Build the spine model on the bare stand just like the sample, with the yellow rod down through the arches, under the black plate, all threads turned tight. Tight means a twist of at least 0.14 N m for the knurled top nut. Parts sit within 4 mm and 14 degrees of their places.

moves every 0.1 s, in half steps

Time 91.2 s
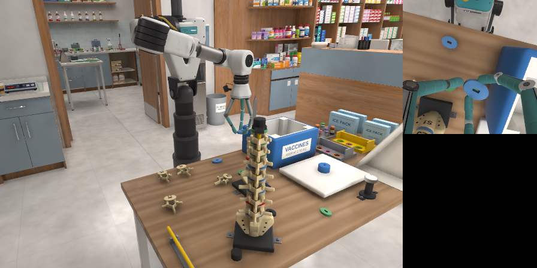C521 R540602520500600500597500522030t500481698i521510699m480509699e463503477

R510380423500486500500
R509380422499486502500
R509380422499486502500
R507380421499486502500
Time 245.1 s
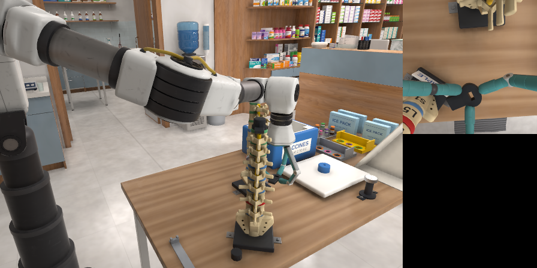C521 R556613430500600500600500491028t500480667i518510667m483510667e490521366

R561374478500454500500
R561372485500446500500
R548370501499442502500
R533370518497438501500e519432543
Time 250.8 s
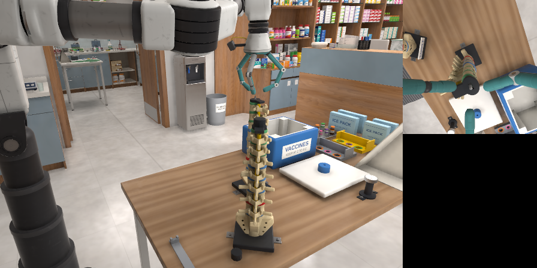C521 R545554469502600502543497590045t500471667i525514668m475514668e496497390

hold
hold
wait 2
Rt500491510i507504510m493504510
Rt500470525i524514525m476514525
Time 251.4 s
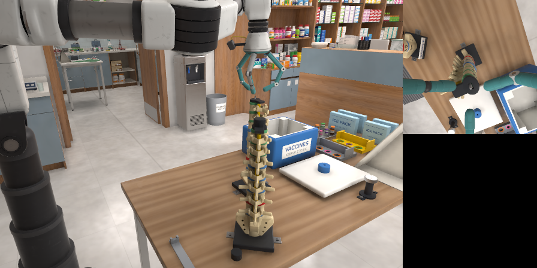C521 R545553469502600502543498590046t500471668i525514668m475515668e496496390

Rt500449529i544526529m456525529
Rt500452518i546527518m454527518
Rt500474506
Rt500486500i511506500m488507500
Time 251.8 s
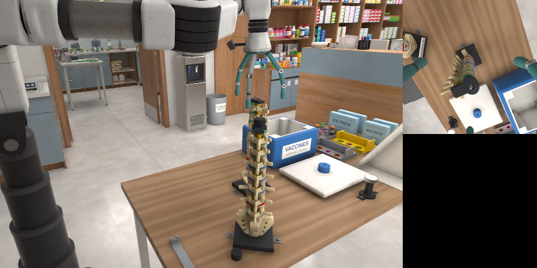C521 R545553469502600502543498590172t500410700i581547700m419547700e496496390

hold
hold
R495472493501488498500t500503500i498499500m503498500
R491448478502476496500t500509500i493496500m508495500
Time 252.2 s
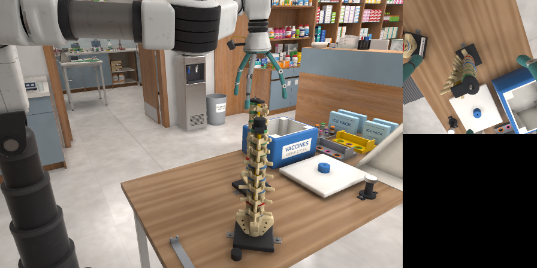C521 R545553469502600502542497591175t500405700i582547700m417548700e496496390

R479430446504462495500t500511500i490494500m510494500e505470429
R469430412504450495500t500511500i490494500m510494500
R462444386504446495500t500511500i490494500m510494500
R458460371504446497500t500511500i490495500m510494500
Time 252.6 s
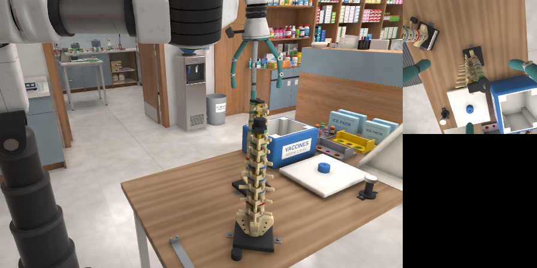C521 R542543458504600505519494598146t500421700i569539700m431540700e497492375

R455478363502448496500t500511500i490495500m510494500
R453486362502450496500t500511500i490494500m510494500
R452494359500452496500t500511500i490494500m510494500
R451496361502452496500t500511500i490494500m510494500
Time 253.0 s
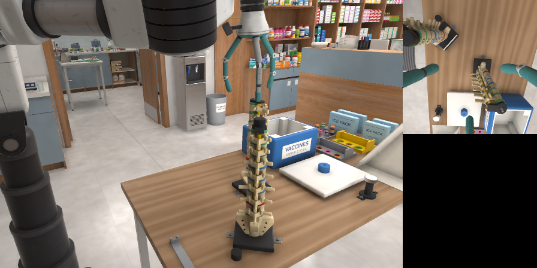C521 R535540436505600508491492599115t500436700i555532700m445532700e492493351

R451496361500452496500t500511500i490494500m510494500
R451498361501454494500t500511500i490494500m510494500
R451498361501454494500t500511500i490494500m510494500
R451502361501452494500t500512500i490494500m511494500
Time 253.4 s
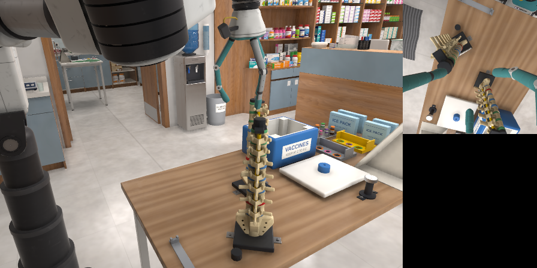C521 R528540414506599511465492593085t500451700i542524700m458524700e482493328

R455516363501448494500t500512500i490494500m511494500
R455532367502444492500t500501500i499499500m501500500
R460556381500442491500t500506499i492496499m507496499
R463580396501440489500t500503500i497499500m502499500
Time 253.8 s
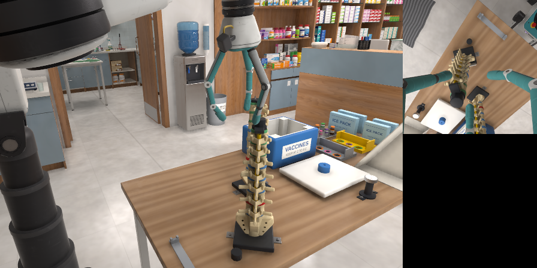C521 R522545392507599514439494579067t500460700i534520700m466520699e465490309

R470604419501440489500t500505500i496498500m504498500
R479620441502440487500t500503500i497498500m503498500
R484632464501444489500t500508498i490494498m510495498
R492638480500448487500t500501500i500499500m501500500
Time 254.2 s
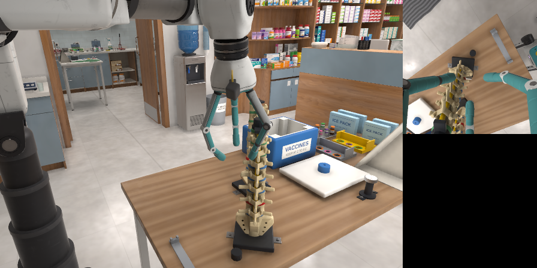C521 R519560382508598517419497558055t500466699i529517699m471517699e453488299

R493642492500452487500i503502501m497502501
R495644496500454487500i505503501
R495644497502454487500
R496644498502454487500
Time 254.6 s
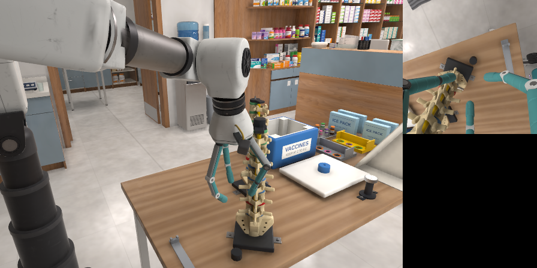C521 R519583380509598519406502534056t500466700i530517700m471517700e453490300

R496644500500454487500
R496642500500454487500
R496640505500458487500
R498632508499464488500e533548529
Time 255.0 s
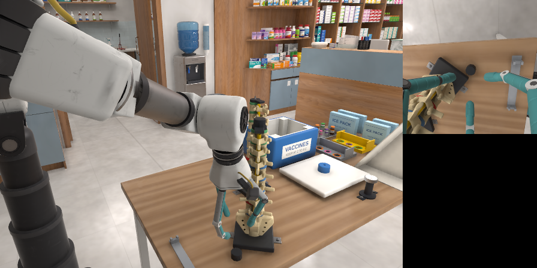C521 R519607380510597522401508509056t500466700i530517700m470517700e458496303

R499612515500474491500e534544532
R502586523
R502554519500492496500
hold
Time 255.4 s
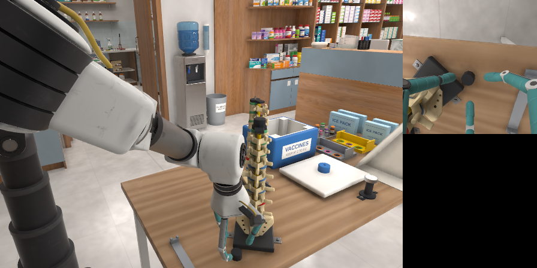C521 R519625383511597523401513495056t500466700i530517700m470517700e463503308

hold
hold
hold
hold
hold
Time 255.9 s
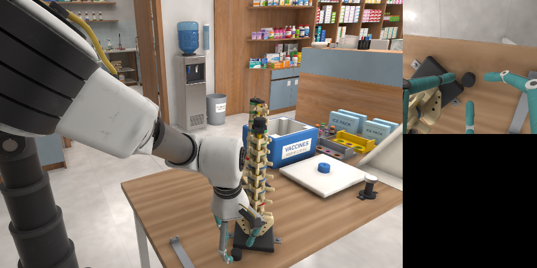C521 R520627384512597523401513494056t500466700i530517700m470517700e463504308

R500512509t500503500i498499500m503498500
R504528515t500505500i496497500m505497500
R506540520t500505500i496497500
R507542519t500505500i496498500m505497500
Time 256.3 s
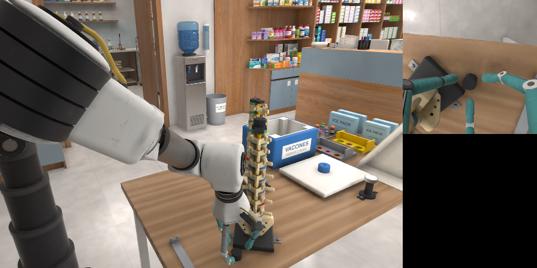C521 R521631386511597523401513494046t500471700i526515700m475515700e465506310

R502536514t500505500i495498500m505497500
R498526508500500500500t500505500i495498500m505497500
R498514504t500505500i496497500m505497500
Rt500505500i496497500m505497500
